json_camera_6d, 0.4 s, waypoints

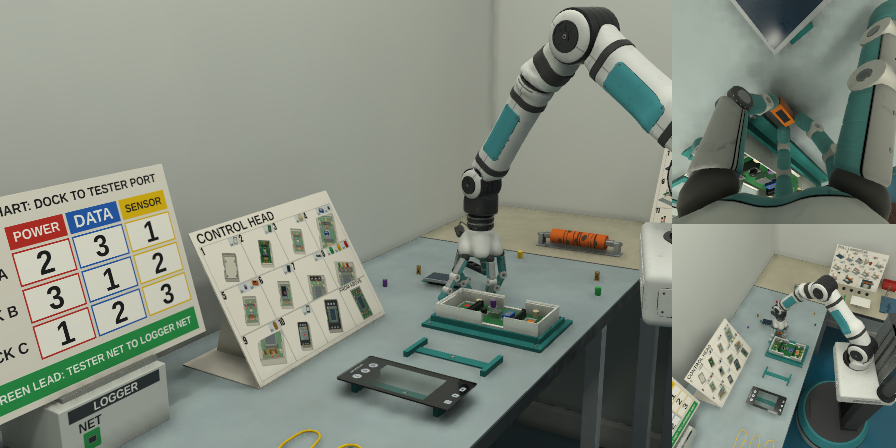R 326 153 1761, 3 97 25, 81 12 -57, 31, tips 0 -24 146, 109 -36 133, 13 18 147, -15 20 147, -109 -36 132. Base. Camera 616, -3 -97 -25
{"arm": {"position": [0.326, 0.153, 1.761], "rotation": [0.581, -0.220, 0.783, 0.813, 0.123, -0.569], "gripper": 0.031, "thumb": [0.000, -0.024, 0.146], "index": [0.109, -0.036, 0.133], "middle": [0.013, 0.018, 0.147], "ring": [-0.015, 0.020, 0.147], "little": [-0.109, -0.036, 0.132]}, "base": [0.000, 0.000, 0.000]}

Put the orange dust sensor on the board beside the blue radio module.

{"arm": {"position": [0.326, 0.142, 1.759], "rotation": [0.581, -0.220, 0.783, 0.813, 0.123, -0.569], "gripper": 0.016, "thumb": [0.000, -0.022, 0.145], "index": [0.108, -0.036, 0.133], "middle": [0.011, 0.016, 0.145], "ring": [-0.013, 0.018, 0.145], "little": [-0.107, -0.035, 0.134]}, "base": [0.000, 0.000, 0.000]}
